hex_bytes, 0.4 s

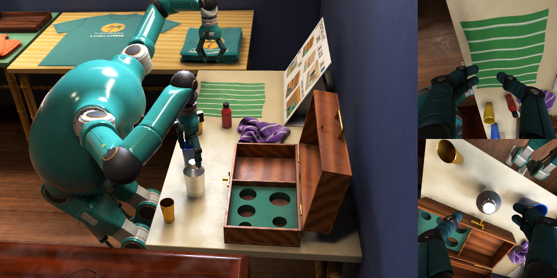R -102 866 1172, 1 100 -1, -38 1 92, 90, tips 0 -54 146, 12 53 147, -12 53 147. L -39 852 1782, 0 100 0, 95 0 -32, 31, tips 0 25 145, 12 -23 146, -12 -23 146. Base. Camera 1825, -3 57 82, 100 6 0

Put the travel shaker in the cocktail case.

800800800800800800483800800800800800800800800800A2F6DE8047F58095C0B75800800800800800800800800800800800800
